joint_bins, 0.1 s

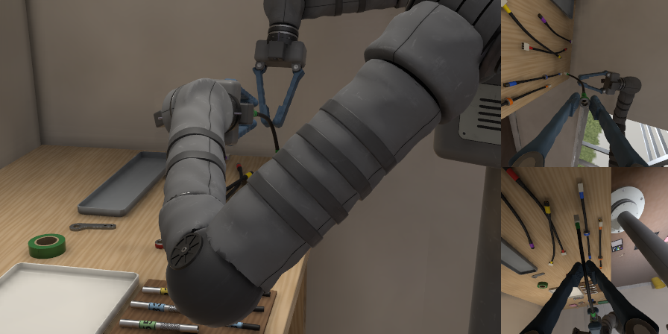R joints 88 43 -95 84 -88 88 80, 555 -157 945, -17 46 -87, -94 -35 0, 6. L joints 27 42 -39 120 94 -44 72, 496 8 1002, 33 -91 -24, 8 -23 97, 20. Camera -199 946 1295, 56 -76 -32, -81 -59 -1

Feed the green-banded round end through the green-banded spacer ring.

128 128 128 129 128 127 130 0 128 128 128 128 128 128 128 1
